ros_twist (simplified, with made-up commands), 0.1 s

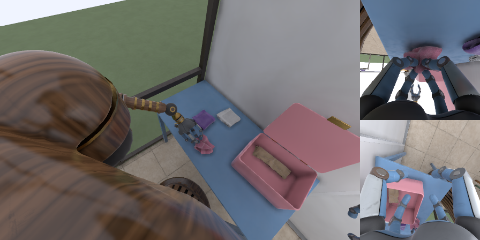R 398 -580 1069, 0 0 -100, -71 71 0, 90, tips 0 -55 179, 54 0 179, 0 54 179, -54 0 179. L 450 144 862, 0 -77 -63, 70 45 -55, 21, tips 0 20 179, 20 0 179, -1 -21 178, -20 0 179. Base. Head 35 58. Camera 90 38 1687, 43 31 -85, 57 -82 0

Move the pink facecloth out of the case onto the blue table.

right_twist: {linear: {x: 0.000, y: 0.000, z: 0.000}, angular: {x: 0.00, y: 0.00, z: 0.00}}
right_gripper: {position: 0.089}
right_thumb: {thumb_x: 0.000, thumb_y: 0.000, thumb_z: 0.000}
right_index: {index_x: 0.000, index_y: 0.000, index_z: 0.000}
right_middle: {middle_x: 0.000, middle_y: 0.000, middle_z: 0.000}
right_ring: {ring_x: 0.000, ring_y: 0.000, ring_z: 0.000}
left_twist: {linear: {x: -0.004, y: 0.059, z: -0.045}, angular: {x: 0.13, y: 0.01, z: -0.08}}
left_gripper: {position: 0.018}
left_thumb: {thumb_x: 0.000, thumb_y: 0.000, thumb_z: 0.000}
left_index: {index_x: 0.000, index_y: 0.000, index_z: 0.000}
left_middle: {middle_x: 0.000, middle_y: 0.000, middle_z: 0.000}
left_ring: {ring_x: 0.000, ring_y: 0.000, ring_z: 0.000}
cmd_vel: {linear: {x: 0.000, y: 0.000}, angular: {z: 0.00}}
head: {pan: 0.00, tilt: 0.00}
